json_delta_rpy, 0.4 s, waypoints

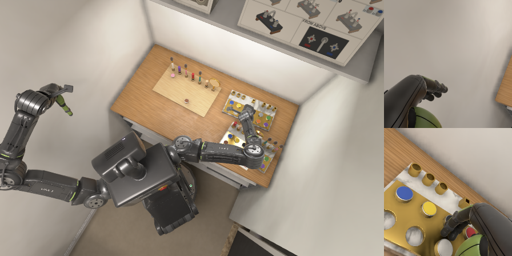R 121 -692 43, 1 -1 -100, 52 -85 1, 33, tips 15 23 124, 24 70 126, 6 72 125, -10 42 57, -22 42 52. L 399 128 535, 0 0 -100, -100 0 0, 96, tips 15 12 123, 21 -106 124, 4 -106 125, -13 -107 122, -28 -104 102. Base. Camera -180 -152 1304, 28 -15 -95, -48 -88 0

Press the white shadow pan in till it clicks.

{"right": {"position": {"x": -0.4, "y": 0.4, "z": 3.6}, "rotation": {"roll": 0.4, "pitch": 0.4, "yaw": 0.0}, "grip": 0.43, "thumb": {"thumb_x": 0.2, "thumb_y": -4.9, "thumb_z": 0.0}, "index": {"index_x": 0.0, "index_y": 5.4, "index_z": 0.1}, "middle": {"middle_x": 0.0, "middle_y": 3.0, "middle_z": 0.0}, "ring": {"ring_x": 0.1, "ring_y": -1.7, "ring_z": 7.5}, "little": {"little_x": 0.8, "little_y": -3.4, "little_z": 6.5}}, "left": {"position": {"x": 0.0, "y": -0.1, "z": 0.0}}}
